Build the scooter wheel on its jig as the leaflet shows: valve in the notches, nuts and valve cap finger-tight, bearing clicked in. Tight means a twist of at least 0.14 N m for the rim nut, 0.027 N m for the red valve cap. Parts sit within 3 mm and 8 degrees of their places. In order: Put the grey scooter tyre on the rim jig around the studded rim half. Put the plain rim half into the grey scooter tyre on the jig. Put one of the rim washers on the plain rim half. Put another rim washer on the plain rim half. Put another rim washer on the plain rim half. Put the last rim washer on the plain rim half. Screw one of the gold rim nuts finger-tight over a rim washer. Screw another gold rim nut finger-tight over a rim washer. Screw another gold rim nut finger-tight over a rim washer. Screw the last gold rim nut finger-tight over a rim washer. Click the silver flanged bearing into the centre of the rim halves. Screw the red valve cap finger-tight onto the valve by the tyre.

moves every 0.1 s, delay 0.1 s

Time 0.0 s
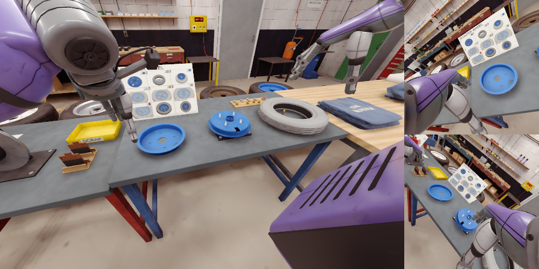C538 R570525332500600500445500583096t515488623i521606624m504606625r487607622e618532278 L454549322500600500555500417096t515512623i521394624m504394625r487393622e412516252 E466538

hold
B500499499
B502497497
B504494495
B505491492
B507487489
B508484486
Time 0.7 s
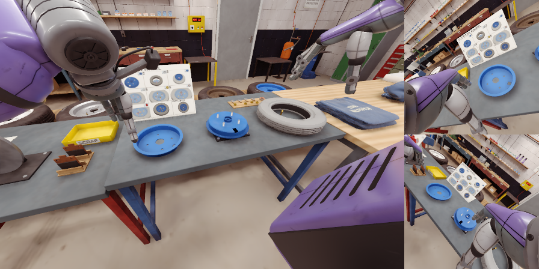C538 R570525332500600500445500583096t515488623i521606624m504606625r487607622e618532278 L454549322500600500555500417096t515512623i521394624m504394625r487393622e412516252 E466538

B510482483
B512479481
B513476479
B514474477
B515471474
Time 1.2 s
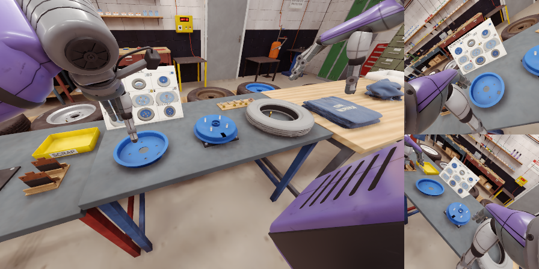C538 R570525332500600500445500583096t515488623i521606624m504606625r487607622e618532278 L454549322500600500555500417096t515512623i521394624m504394625r487393622e412516252 E466538

B516469472
B517468471
B518466469
B519464468
B519463467
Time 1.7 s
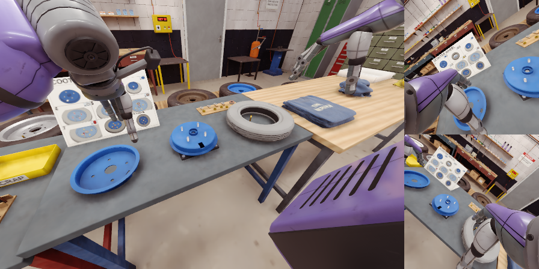C538 R570525332500600500445500583096t515488623i521606624m504606625r487607622e618532278 L454549322500600500555500417096t515512623i521394624m504394625r487393622e412516252 E466538

B520462466
B520461465
B520460465
B521460465
B521459464
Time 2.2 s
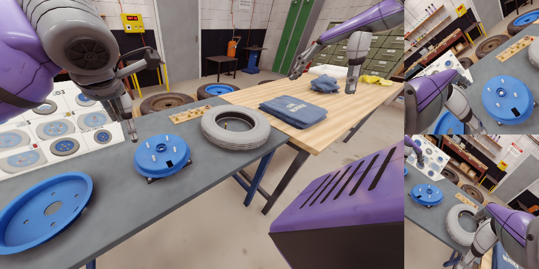C539 R570525332500600500445500583096t515488623i521606624m504606625r487607622e618532278 L454549322500600500555500417096t515512623i521394624m504394625r487393622e412516252 E466538

B521460465
B520462466
B520463466
B519463467
B519463467
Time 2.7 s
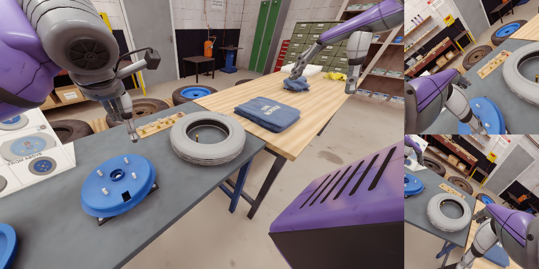C538 R570525332500600500445500583096t515488623i521606624m504606625r487607622e618532278 L454549322500600500555500417096t515512623i521394624m504394625r487393622e412516252 E466538

B518465469
B518466470
B517469472
B516471474
B514473475
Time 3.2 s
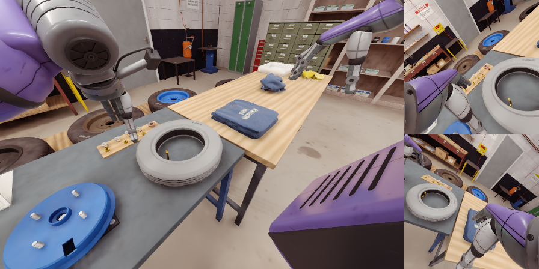C538 R570525332500600500445500583096t515488623i521606624m504606625r487607622e618532278 L454549322500600500555500417096t515512623i521394624m504394625r487393622e412516252 E466538

B513475478
B512478481
B510481483
B509483485
B507487488
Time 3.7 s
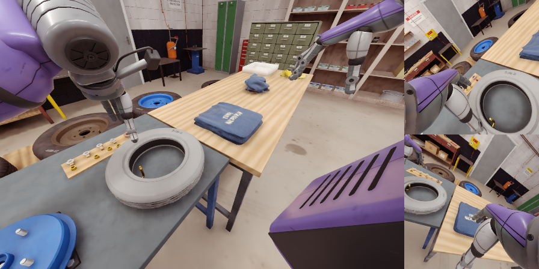C539 R570525332500600500445500583096t515488623i521606624m504606625r487607622e618532278 L454549322500600500555500417096t515512623i521394624m504394625r487393622e412516252 E466538

B506490490
B504493493
B502496496
hold
hold
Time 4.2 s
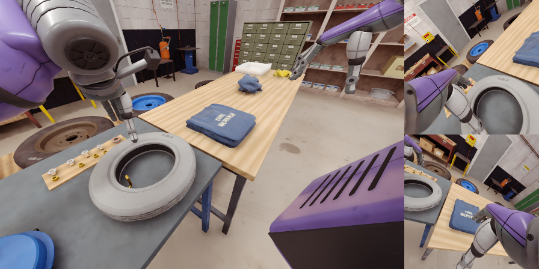C539 R570525332500600500445500583096t515488623i521606624m504606625r487607622e618532278 L454549322500600500555500417096t515512623i521394624m504394625r487393622e412516252 E466538

hold
hold
hold
hold
hold
L483512506500488500500t500496501i500504501m500504500r500505500
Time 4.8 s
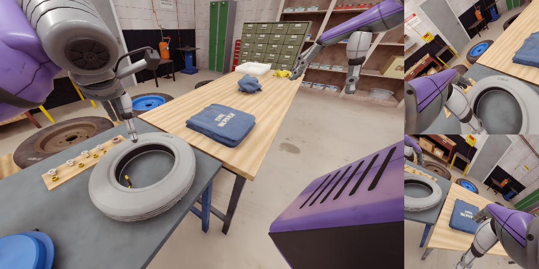C538 R570525332500600500445500583096t515488623i521606624m504606625r487607622e618532278 L454549322500600500555500417096t515512623i521394624m504394625r487393622e412516252 E466538

L466525512500476500500t500495501i500503501m500502500
L460530514500473500500t500482504i500510503m500506501
L459531514500472500500t500498501i500502501m500501500
L460529513500472500500t500502500m500502500
L460530513500472501500t500507498i500497499e510512511
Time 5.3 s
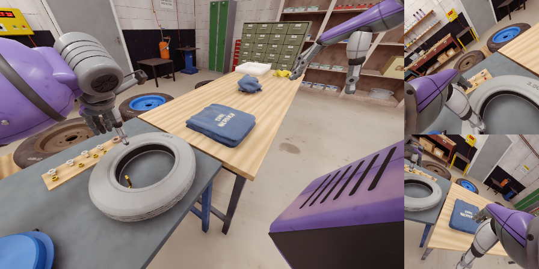C538 R570525332500600500445500583096t515488623i521606624m504606625r487607622e618532278 L436563329501600500585499448087t515502626i521401626m504398626r488398622e413523254 E466538

L460529514500472501500
L463527513501474501500
L475519509501482501500
L488509504500491500500
hold
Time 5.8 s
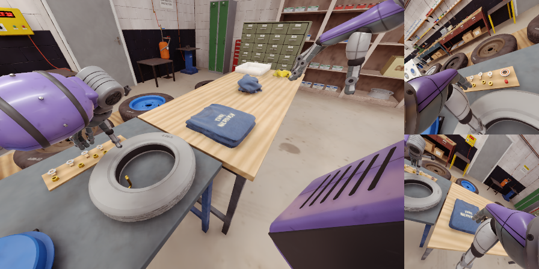C538 R570525332500600500445500583096t515488623i521606624m504606625r487607622e618532278 L418576335500600500599500488092t515507624i521402626m504399625r488398622e419530260 E466538

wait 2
L500500501
hold
L500500500
hold
R501502500
R501504501e500503500
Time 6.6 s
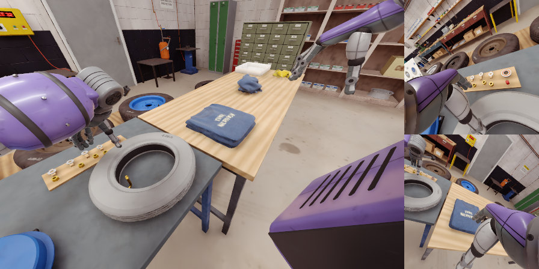C538 R570525332500600500445500583096t515488623i521606624m504606625r487607622e618532278 L418576335500600500599500489092t515508624i521402626m504399625r488398622e420530260 E466538

R502506502499501501500e500506501
R502508502e501507500
R502510502499501501500e501506499
R502511503498501501500e500508499 Le500502500
R502514503498501502500e499511499 Le500498500
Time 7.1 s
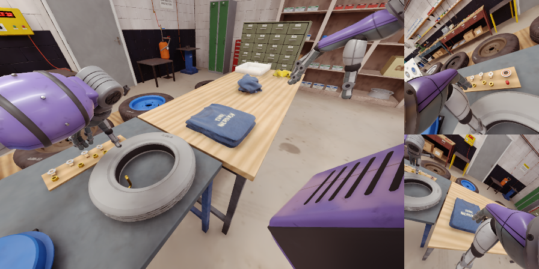C538 R571528332499600498446501584096t515488623i521606624m504606625r487607622e619535277 L418576335500600500599500489092t515508624i521402626m504399625r488398622e420530260 E466538

R501516504498500502500e499512499
R500519504497500502500e499513499
R498520504497500502500e498516501
R495522505497499503500e496519503
R492523505497498504500e495520503
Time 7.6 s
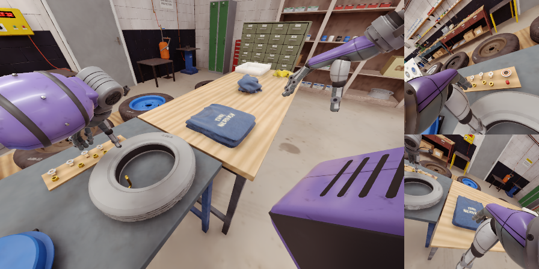C538 R571538334495600493446503584096t515488623i521606624m504606625r487607622e618542277 L418576335500600500599500489092t515508624i521402626m504399625r488398622e420530260 E466538

R490525505497498504500e495520502
R486526505497497503500e493523505
R482526505497496503500e490522509
R478525505497494504500e489522509
R473524505497493504500e487522511
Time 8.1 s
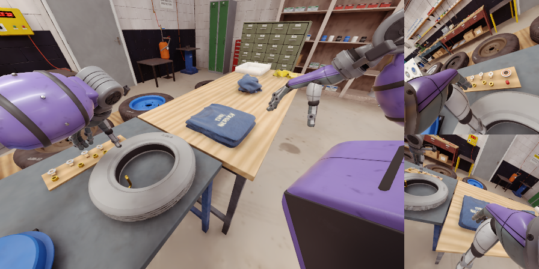C538 R564551337489599487441504581096t515488623i521606624m504606625r487607622e614554280 L418576335500600500599500489092t515508624i521402626m504399625r488398622e420530260 E466538

R468523504498492504500e484522514
R464521503499491504500e482520516
R462518502499491504500e481519516
R459516500500490503500e479517518
R456513499501488503500e477515520
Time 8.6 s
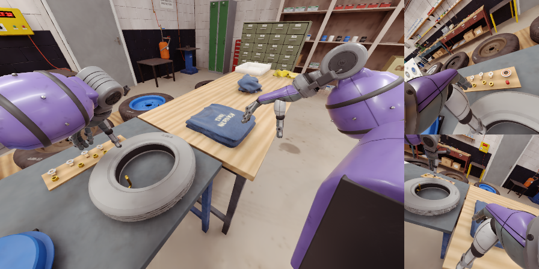C538 R546563339485597481429503571096t515488623i521606624m504606625r487607622e606564288 L418576335500600500599500489092t515508624i521402626m504399625r488398622e420530260 E466538

R454510497501487502500e476512521
R455507495502488501500e476509520
R456504493503488501500e475507520
R457502492504487501500e475505520
R458500490505487501500e476502519
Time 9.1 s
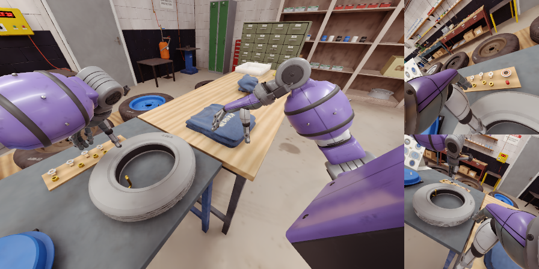C538 R522568337487597480415500553096t515488623i521606624m504606625r487607622e593570300 L418576335500600500599500489092t515508624i521402626m504399625r488398622e420530260 E466538

R460499489505488500500
R463498488505488499500
R466498488505489499500e479494516
R470498489506490499500e482493514
R474497489506491499500e484492513
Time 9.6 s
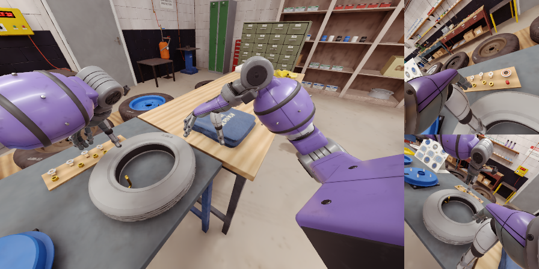C538 R501568331493599487405498531096t515488623i521606624m504606625r487607622e580568310 L418576335500600500599500489092t515508624i521402626m504399625r488398622e420530260 E466538

R478498489505492498500e485492512
R481498491504492498500e487492510
R484498492504493499500e489493508
R488498493504495499500e491494506
R491499494503496499500e493495505
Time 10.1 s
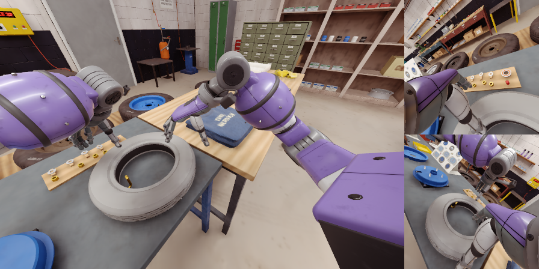C538 R490566326498600496401499516096t515488623i521606624m504606625r487607622e572564316 L418576335500600500599500489092t515508624i521402626m504399625r488398622e420530260 E466538

R493499496502497499500e495495504
R495500498502498500500e497497502
hold
R500500499500500500500
hold
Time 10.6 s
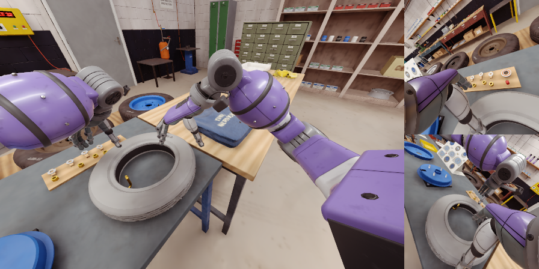C538 R486566325500600500401500511096t515488623i521606624m504606625r487607622e569562318 L418576335500600500599500489092t515508624i521402626m504399625r488398622e420530260 E466538

hold
hold
R500517500t500504501i500496501m500495500r500495500 L500507500501500501500
R499533500t500510503i500495502m500497501 L500513500
R499538500t500501500i500499500m500498500r500499500 L500516500
R500534500t500501500i500499500m500498500r500499500 L500515500
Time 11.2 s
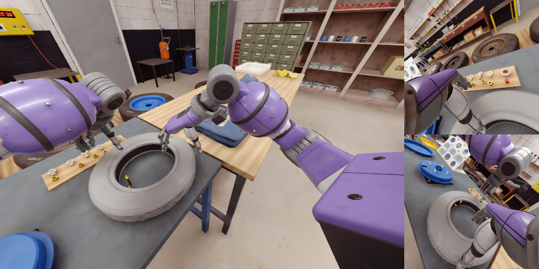C538 R486575324500600500401500511094t515494625i521602625m504603626r488602622e572565316 L418579335499600501599501489092t515508624i521402626m504399625r488398622e419531260 E466538

R501523500 L500511500
R500511500 L500506500
R500503500
hold
hold
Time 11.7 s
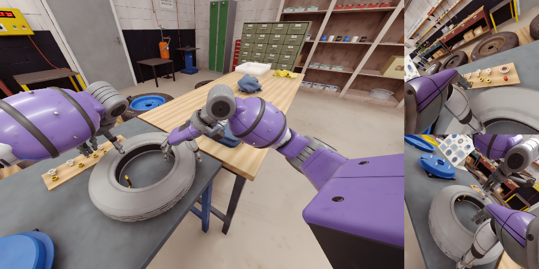C538 R486584324500600500401500511093t515493624i521601625m504601625r488602622e575569312 L418583335499600500599501489092t515508624i521402626m504399625r488398622e419534260 E466538

R499509500 L500509500
R499518500 L499518499
R500522499 L499522499
R500521500 L500521499
R500520500 L500520500e502507501
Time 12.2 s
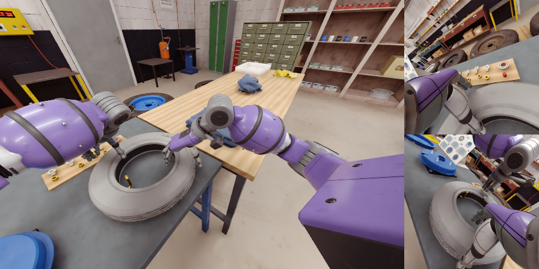C538 R486591324500600500401500511093t515493624i521601625m504601625r488602622e577571310 L418591335499600500599501489092t515508624i521402626m504399625r488398622e419538260 E466538

R500518500 L500518500
R500511500 L500511500
hold
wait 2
R500500500t500506500i500494500m500495500r500495500 Lt500494500i500499499m500505500r500505500
L500500500i500499499
